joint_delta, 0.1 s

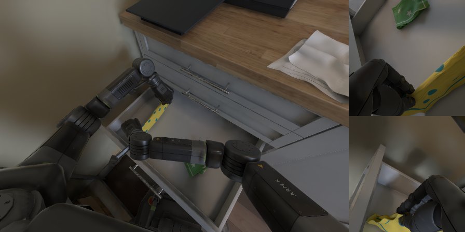R joints 61 -14 -93 84 5 -61 55, 366 303 580, 15 18 -97, 60 76 23, 0, tips 13 37 125, 24 46 124, 4 48 126, -12 48 122, -27 49 110. L joints 62 33 -46 78 75 -87 -89, 564 204 579, 21 14 -97, 41 89 22, 0, tips 15 -39 125, 24 -49 125, 4 -49 126, -12 -47 122, -28 -49 109. Torso joints 109. Base. Head 14 46. Camera 211 22 1153, 44 17 -88, 23 -97 -7

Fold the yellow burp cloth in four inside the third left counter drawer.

R463539502544443508506500t505525490i495490496m501493496r500500500l500501500 L487495484538465518538500t503475490i495513494m500507497r500500500l500500500 B500500500
